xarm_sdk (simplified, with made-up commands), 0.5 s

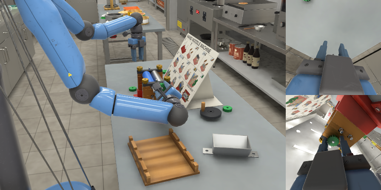R 523 -151 123, 22 98 1, -69 16 -71, 43. L 616 379 88, 0 0 -100, -95 -32 0, 40. Base. Camera 66 -1124 600, 32 85 -42, 93 -37 -4
right.set_servo_cartesian([522.7, -151.3, 123.1, -89.6, 44.9, -12.2])
right.set_gripper_position(385)
left.set_servo_cartesian([616.0, 379.1, 87.9, 179.9, 0.0, -71.4])
left.set_gripper_position(366)
base.move(0.0, 0.0, 0.0)

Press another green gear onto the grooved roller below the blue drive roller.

right.set_servo_cartesian([522.1, -154.8, 122.9, -89.7, 44.9, -12.1])
left.set_servo_cartesian([616.2, 379.7, 87.4, 179.9, 0.0, -71.4])
base.move(0.1, 0.2, 0.1)
